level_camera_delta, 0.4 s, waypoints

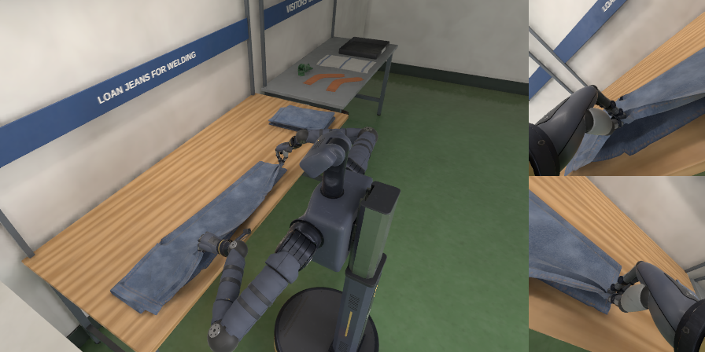R 45 1102 1471, -6 100 4, -84 -7 53, 0, tips 16 38 125, 25 49 125, 6 48 125, -10 43 56, -22 41 51. L -290 1091 885, -42 87 27, 73 50 -46, 0, tips 12 -40 125, 25 -48 125, 7 -53 126, -10 -43 56, -22 -42 51. Base. Camera 1184, -3 63 77, 100 4 0

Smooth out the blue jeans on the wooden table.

R500500500t504538479i492481490m499484489r500500500l501499501 L504506497500500501501t508460479i492518490m498520488r500500500l500500500 B500500500
